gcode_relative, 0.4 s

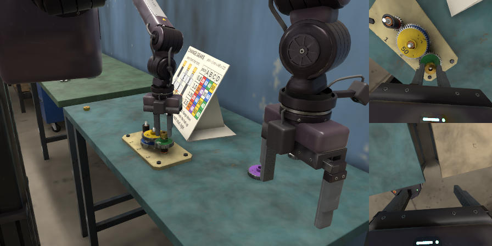R 331 -438 1090, 0 0 -100, 0 -100 0, 110. L 338 148 946, 1 0 -100, 81 -59 0, 27. Base. Camera 32 -748 1362, 36 85 -38, 92 -39 0

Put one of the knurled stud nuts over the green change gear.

T2 G91 G1 X0.0 Y0.0 Z0.0 A0.0 B0.0 C0.0 S41.5
